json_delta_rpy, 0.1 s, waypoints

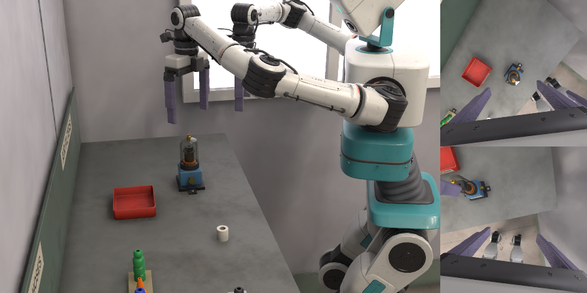R 438 -40 200, 0 0 -100, 0 -100 0, 128. L 557 160 224, 0 0 -100, -42 -91 0, 128. Camera 176 1584 748, 19 -90 -39, -98 -20 -1

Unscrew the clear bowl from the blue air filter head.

{"right": {"position": {"x": 0.2, "y": 0.1, "z": -0.1}}, "left": {"position": {"x": 2.7, "y": -1.1, "z": -50.6}, "rotation": {"roll": -0.1, "pitch": 0.1, "yaw": 0.4}, "grip": 0.69}}
